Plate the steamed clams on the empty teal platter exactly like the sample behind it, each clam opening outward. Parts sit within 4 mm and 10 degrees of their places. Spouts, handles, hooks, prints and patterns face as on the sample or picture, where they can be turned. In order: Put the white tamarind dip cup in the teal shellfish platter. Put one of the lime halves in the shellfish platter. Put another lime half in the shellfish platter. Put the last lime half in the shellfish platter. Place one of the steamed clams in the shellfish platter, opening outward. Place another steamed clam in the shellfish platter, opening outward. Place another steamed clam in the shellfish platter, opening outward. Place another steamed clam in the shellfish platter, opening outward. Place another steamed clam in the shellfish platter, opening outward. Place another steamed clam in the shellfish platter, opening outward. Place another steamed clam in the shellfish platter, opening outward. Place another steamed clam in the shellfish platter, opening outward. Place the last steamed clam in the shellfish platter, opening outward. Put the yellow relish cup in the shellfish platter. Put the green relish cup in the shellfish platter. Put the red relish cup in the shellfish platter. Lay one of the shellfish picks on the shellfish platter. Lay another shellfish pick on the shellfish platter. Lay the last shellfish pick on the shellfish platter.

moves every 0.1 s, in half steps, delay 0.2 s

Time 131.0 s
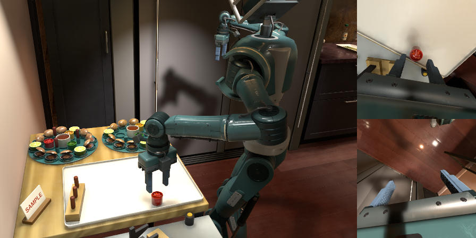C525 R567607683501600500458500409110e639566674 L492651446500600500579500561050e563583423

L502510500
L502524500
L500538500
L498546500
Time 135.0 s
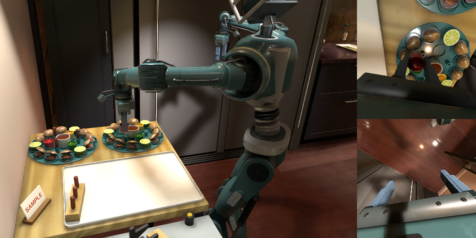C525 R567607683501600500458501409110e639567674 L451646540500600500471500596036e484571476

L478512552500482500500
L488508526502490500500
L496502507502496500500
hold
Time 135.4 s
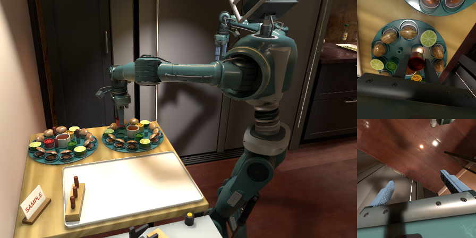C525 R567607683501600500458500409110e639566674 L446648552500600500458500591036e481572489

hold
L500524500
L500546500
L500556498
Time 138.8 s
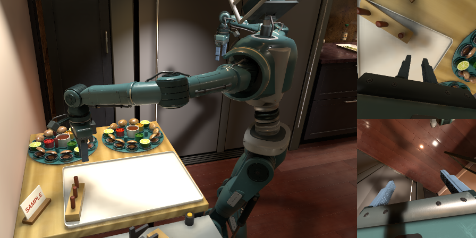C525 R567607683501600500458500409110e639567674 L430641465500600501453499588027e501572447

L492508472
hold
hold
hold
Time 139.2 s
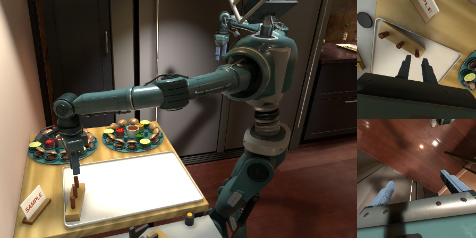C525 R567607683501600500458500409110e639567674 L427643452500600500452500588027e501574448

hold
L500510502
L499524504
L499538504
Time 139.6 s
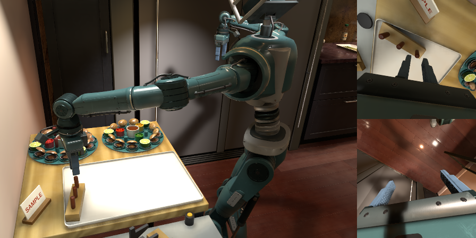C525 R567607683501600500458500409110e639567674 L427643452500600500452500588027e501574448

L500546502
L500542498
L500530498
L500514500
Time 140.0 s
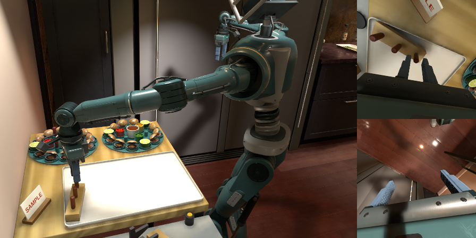C525 R567607683501600500458500409110e639567674 L427651452500600500452500588027e500576449

hold
hold
L500500500500500502483
hold
L500500500
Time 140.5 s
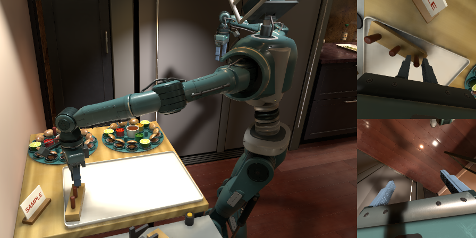C525 R567607683501600500458500409110e639567674 L427654452500600500452500588027e499578450

hold
L500500500500500500497
hold
L500500500500500500497
L500500500500500498497
hold
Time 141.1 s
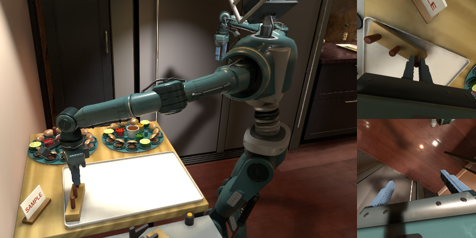C525 R567607683501600500458500409110e639567674 L427654452499600500452500588012e499578449

hold
hold
L500482500
L500460500
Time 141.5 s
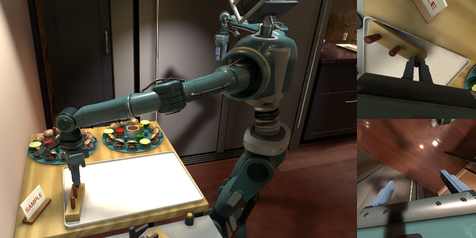C525 R567607683501600500458500409110e639567674 L427654452500600500452500588012e499578450

L499436504
L501426513500498500500
L510424539
L519432570500496500500e513472489
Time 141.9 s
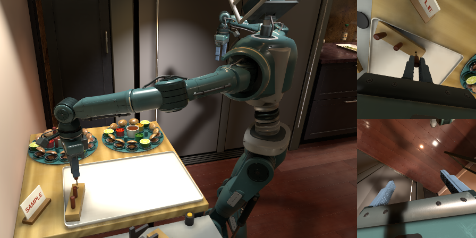C525 R567607683501600500458500409110e639567674 L427642453500600500452500588012e501574448

L527450590500496500500
L532470602500496500500
L533488608
L533498608502496500500
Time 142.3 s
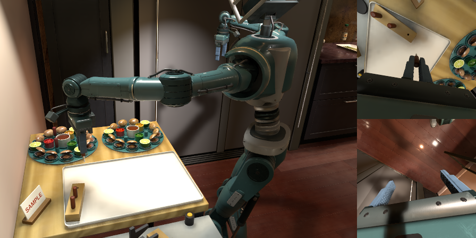C525 R567607683501600500458500409110e639566674 L432631471499600500450500586012e503570446

L533502608
L533502608500496498500e477488528
L532504610500496498500e471484537
L530502609
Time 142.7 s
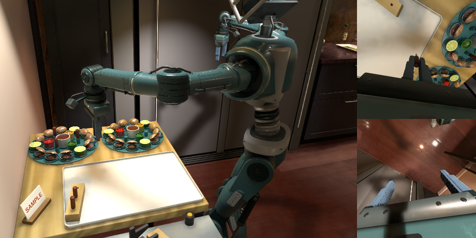C525 R567607683501600500458500409110e639566674 L438631491499600500448500585012e501569448

L533502608502496500500
L533504608
L533508608500496500500
L531514606
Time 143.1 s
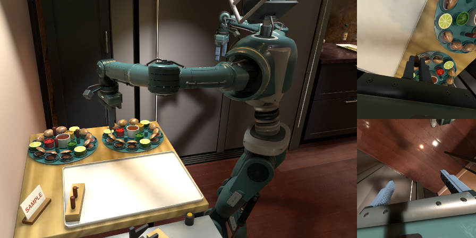C525 R567607683501600500458500409110e639567674 L445631514499600500445500584012e495567456

L529532597500498500500
L526552584502496500500e472512561
L516560555e482512543
L506552526e490514524
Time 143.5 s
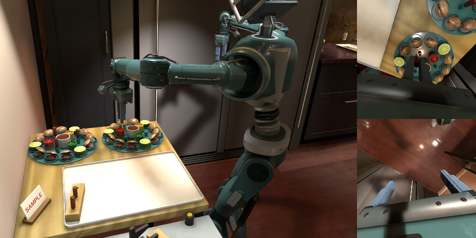C525 R567607683501600500458500409110e639567674 L452638537499600500443500582012e486567472

L503532505e496512507
L502510500500500500500e497508503
hold
hold
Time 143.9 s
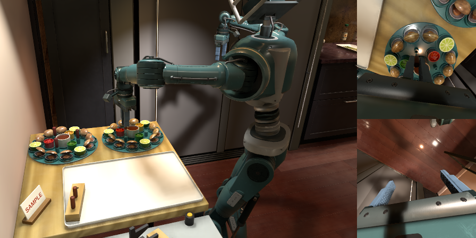C525 R567607683501600500458500409110e639567674 L453645541500600500443500582012e485569476

L498508500
L498516500500500502500
L500522500
L500520500500500502500
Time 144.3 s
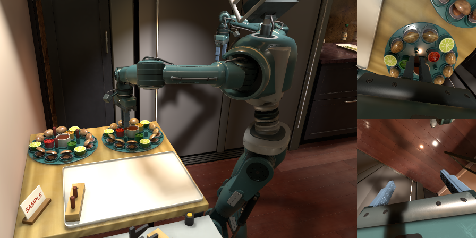C525 R567607683501600500458500409110e640566674 L453647541499600500443500582012e484570476

L500520500
L500520500
L500522500
L500520500500500500511
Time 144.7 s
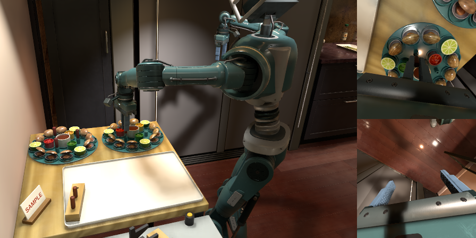C525 R567607683501600500458500409110e640566674 L453651541498600500443499582012e484572476

L500512500
hold
hold
hold
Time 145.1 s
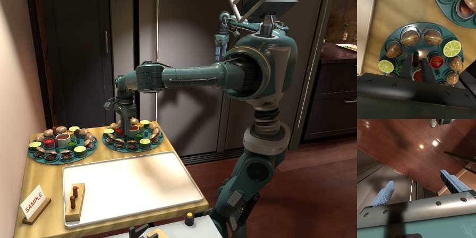C525 R567607683501600500458500409110e640566674 L453654541498600500443499582023e484574477

hold
L500478500
L500454498
L497426487
L495416470500498500504
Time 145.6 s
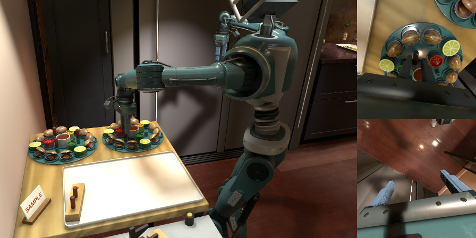C525 R567607683501600500458500409110e640566674 L453649541498600500443499582023e484572476

L488432438
L482462408e531484435
L480486391498498498500
L478496388
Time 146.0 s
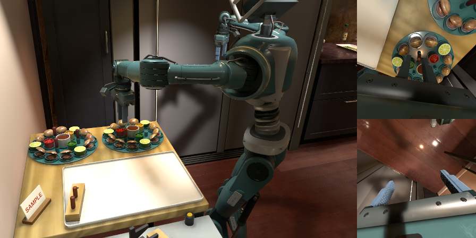C525 R567607683501600500458500409110e640566674 L451636531498600500442499582027e487567469

L478502388
L479504386500498500500
L479502386
L478502388
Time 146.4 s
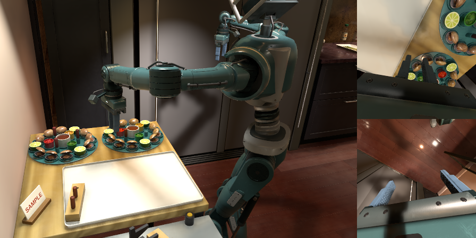C525 R567607683501600500458500409110e639566674 L447636508498600499441500581027e496568454

L478502388498498500500
L478504388
L478504388500498500500
L478502388
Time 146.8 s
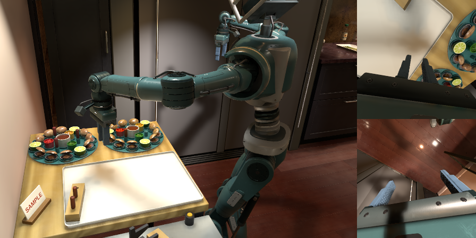C525 R567607683501600500458500409110e639566674 L442636484499600499440500580027e504571444

L478502388500498500500
L478502388
L480502389498498498500
L480504389e494496507
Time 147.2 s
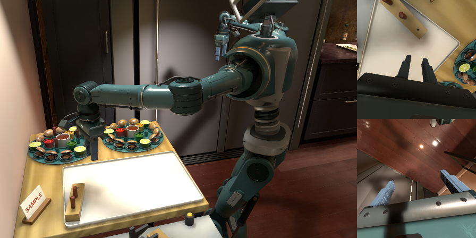C525 R567607683501600500458500409110e639566674 L438637460499600500439499579027e510573439

Re500502500 L478508390500498500500e485496513
L478514397e479500520
L483524420
L489528450
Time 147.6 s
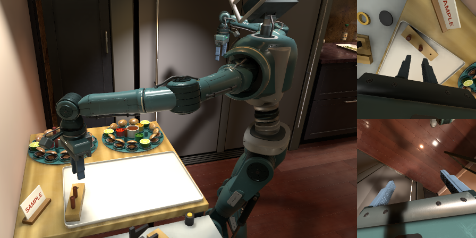C525 R567607683501600500458500409110e639567674 L433639434500600501438499579027e507573442

L495522476
hold
hold
hold
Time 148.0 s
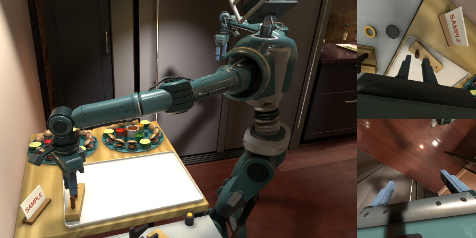C525 R567607683501600500458500409110e639567674 L432643427500600500438500579027e504575444

L499510504500498500500
L499522506
L497538503
L498546502
L500542500
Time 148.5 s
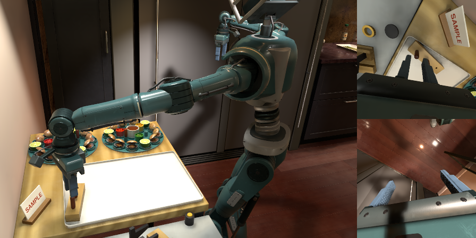C525 R567607683501600500458500409110e639567674 L432645428500600500438500578027e503575445

L500530500
L500514500
L500504500
hold
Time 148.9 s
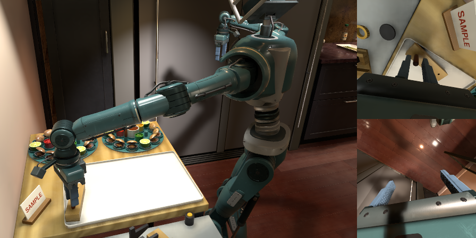C525 R567607683501600500458500409110e639567674 L431654428500600500437500578027e501579447

L500500498498500500482
hold
L500500500500500500500
hold
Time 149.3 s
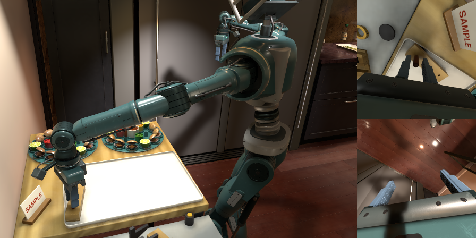C525 R567607683501600500458500409110e639567674 L431654428500600499437500578022e501579447

hold
hold
L500482500
L502460502
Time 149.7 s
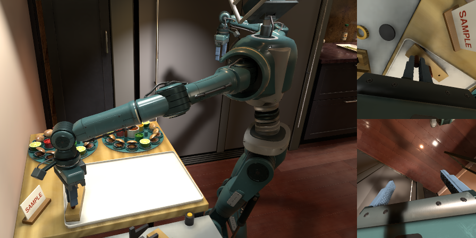C525 R567607683501600500458500409110e639567674 L431654428500600500437500578012e501579447

L503436505
L506422512
L511414531
L519416553
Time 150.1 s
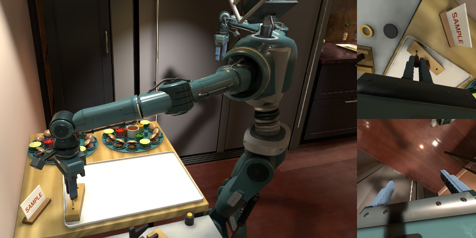C525 R567607683501600500458500409110e639567674 L432644429499600500438500578012e504576445

L526432576500502498500
L531452591
L532472602
L535486606
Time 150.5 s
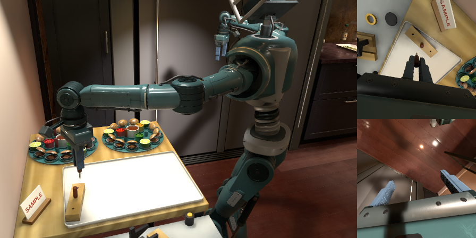C525 R567607683501600500458500409110e639567674 L437627444500600499438500579012e512572438

L537498609502502500500
L537502609
L536504611500502498500e490492510
L534504610e480486516
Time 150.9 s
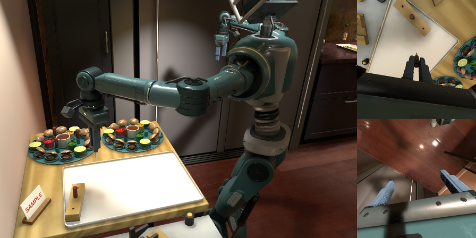C525 R567607683501600500458500409110e639567674 L444625466499600499439500579012e514572436

L534504610502502498500e475484521
L537504609
L537504607
L535504608500502500500
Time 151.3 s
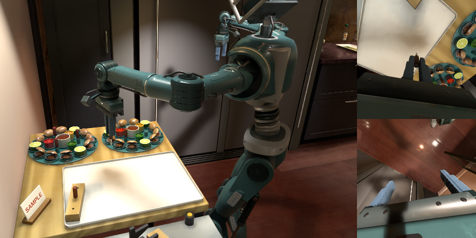C525 R567607683501600500458500409110e639567674 L451626486500600500440500580012e510570439

L535502608
L535502608
L535502606e454478559
L535502606502502500500e454478565
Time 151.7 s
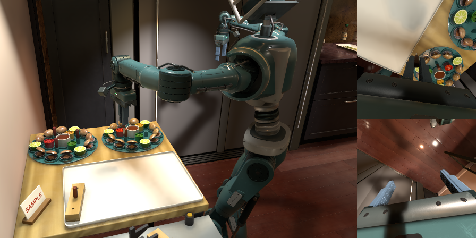C525 R567607683501600500458500409110e639567674 L458626509500600499440500580012e502567447

L535502608e454482574
L535504608e458482577
L535514606500502498500
L533528600
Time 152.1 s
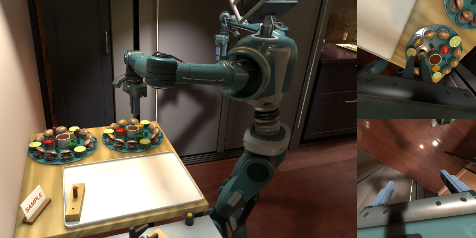C525 R567607683501600500458501409110e639567674 L466627532499600500441500581012e493563460

L528554584
L522574565502502500500
L512574536
L505558515
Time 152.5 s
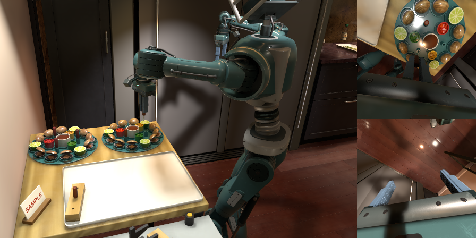C525 R567607683501600500458500409110e639567674 L473637553501600499442501582012e483565481

L501532504
L500512500
hold
hold
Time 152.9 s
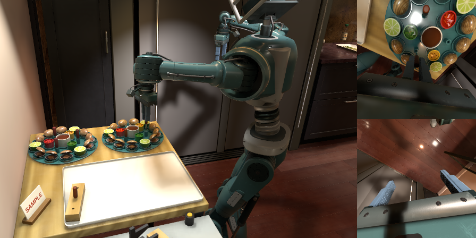C525 R567607683501600500458500409110e639567674 L473645555500600500442500582012e482569484

L498506498500500498500
L499514496501500496500
L501520496501500496500
L500522498503500497500
L500520500
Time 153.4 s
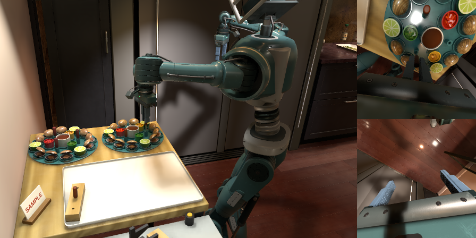C525 R567607683501600500458500409110e639567674 L473647555502600501442501582012e482569484

L500520500
L500520500
L500520500500500500511
L500512500
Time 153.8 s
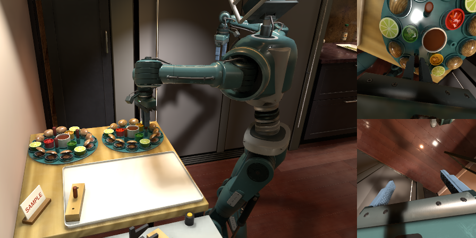C525 R567607683501600500458500409110e639567674 L473652555503600502442501582012e482572484

hold
hold
hold
hold
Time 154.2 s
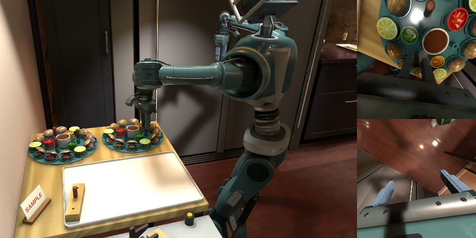C525 R567607683501600500458500409110e639567674 L473654555503600502442501582023e482573484

L500500500
hold
hold
L500478500
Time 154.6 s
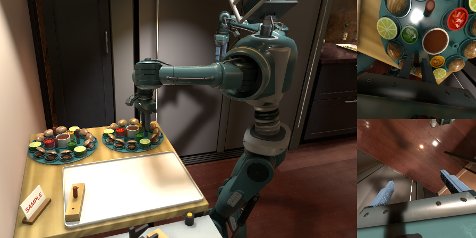C525 R567607683501600500458500409110e639567674 L473654555503600502442501582023e482573484

L499456496e503470495
L490438473e510466467
Re500498500 L479436446498498500504e517474444
L468456417e525486428
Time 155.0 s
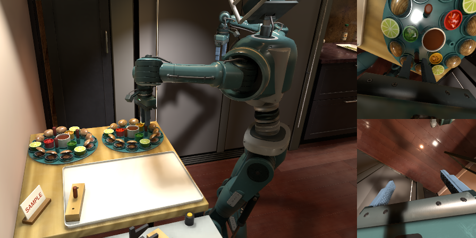C525 R567607683501600500458500409110e639567674 L473648554503600502443500582023e482570483

L461482399e534494415
L459494392500500502500
L461500393500498502500
L459502392
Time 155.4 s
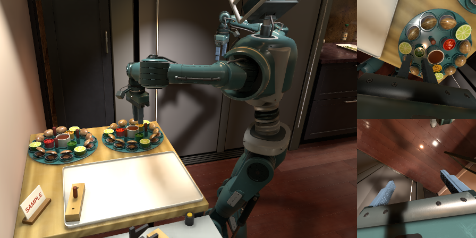C525 R567607683501600500458500409110e639567674 L466640536503600501442501581027e488567469

L457502390
L459500392498498500500
L459500392
L459500392500498502500
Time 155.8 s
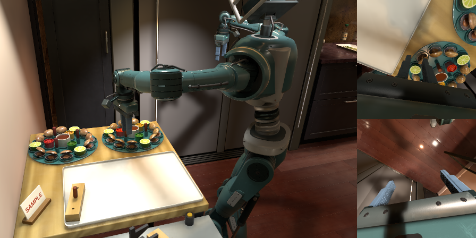C525 R567607683501600500458500409110e639567674 L458640513502600501441500581027e497569453

L459502390
L459502392
L459500392498498502500
L459500392e517498488
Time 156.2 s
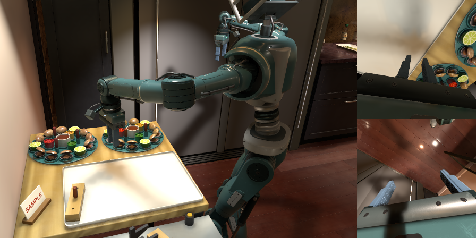C525 R567607683501600500458500409110e639567674 L449640490502600501440500580027e505572444

L461502393
L459500392500498502500
L459502392
L459502392
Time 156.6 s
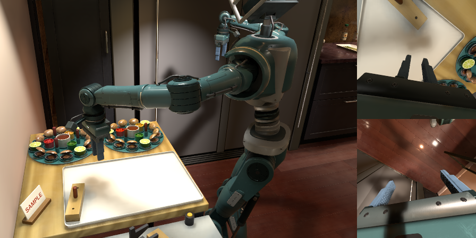C525 R567607683501600500458500409110e639567674 L441641467501600501439500579027e509572440

L460504397498498502500
L468508417
L476510443
L486508472
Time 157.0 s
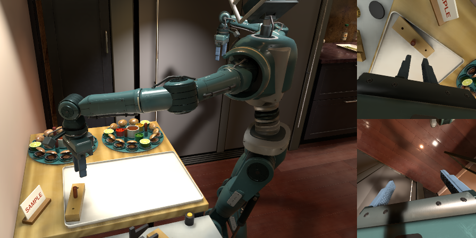C525 R567607683501600500458500409110e639567674 L432642443501600500438500578027e505574443

hold
L500500500
hold
hold
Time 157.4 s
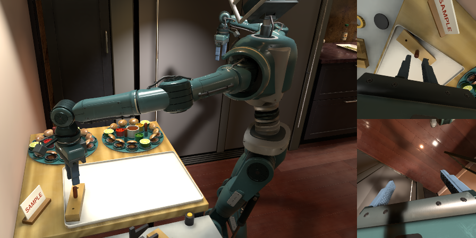C525 R567607683501600500458500409110e639567674 L430643439500600500438500578027e504574445

hold
L498512502
L498524502
L500540502
L500546502
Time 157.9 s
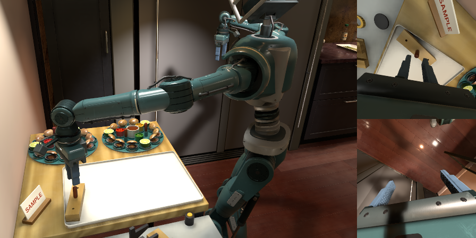C525 R567607683501600500458500409110e639567674 L430643439500600500438500578027e503574445

L500542500
L500530500
L500516500
hold
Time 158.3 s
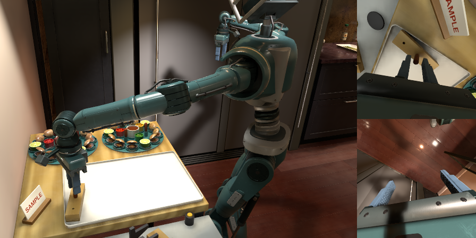C525 R567607683501600500458500409110e639567674 L430653439500600500438500578027e501578447

hold
L500498500500500502482
hold
L500500500500500500500
